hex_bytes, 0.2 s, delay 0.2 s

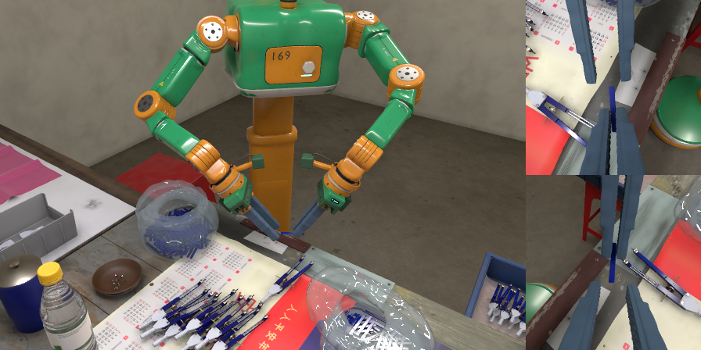R 32 590 713, 64 77 -6, -8 -1 -100, 27. L 87 587 712, -50 87 4, 7 -1 100, 5. Camera 1412, 1 53 85, 100 -1 0

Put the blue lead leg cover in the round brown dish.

8397F8844800800800B2A7FB8017FD800800800F0D
